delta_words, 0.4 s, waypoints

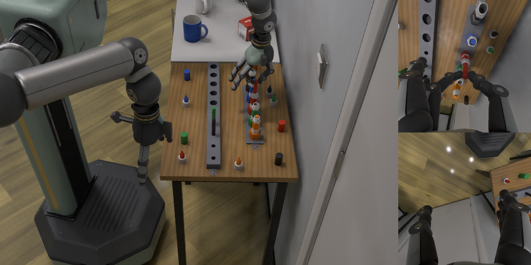R -126 895 764, 0 100 0, 25 0 97, 126, tips 0 -75 145, 23 74 147, 0 74 147, -23 74 147. L 182 1001 1189, -3 100 0, 99 3 17, 7, tips 0 15 144, 23 -78 145, 0 -10 145, -23 -79 145. Base. Camera 1156, -1 73 69, 100 1 0

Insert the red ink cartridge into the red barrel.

R right 0 tipaway 0 L down 36 tipaway 0 close 7t500490496i500499499m500516493r500500500 B500500500
